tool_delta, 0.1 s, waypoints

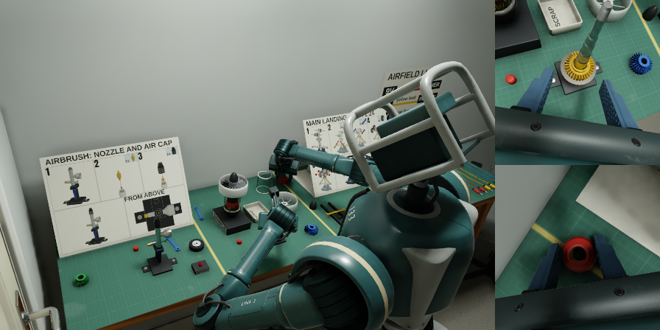R 208 866 1378, 14 87 48, 96 1 -29, 42. L 139 795 976, 3 71 71, 100 0 -4, 60. Base. Camera 885, 3 51 86, 100 -7 0

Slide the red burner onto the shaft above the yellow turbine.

R513502457501499500494 L471452474509500491500 B500500500
